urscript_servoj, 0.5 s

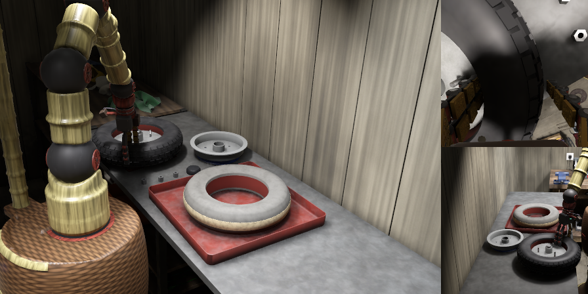R joints -33 3 39 103 1 25 87, 463 287 74, 14 10 -99, -81 -57 -17, 95. Torso joints 250. Base. Camera -600 -960 849, 72 55 -42, 62 -78 3
servoj([-0.5795, 0.0600, 0.6737, 1.7931, 0.0170, 0.4371, 1.5225])
rq_move(71)
set_torso([0.250])
set_base([0.000, 0.000, 0.0000])

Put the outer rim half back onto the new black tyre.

servoj([-0.5768, 0.0244, 0.6454, 1.8022, 0.0157, 0.4925, 1.5215])
rq_move(134)
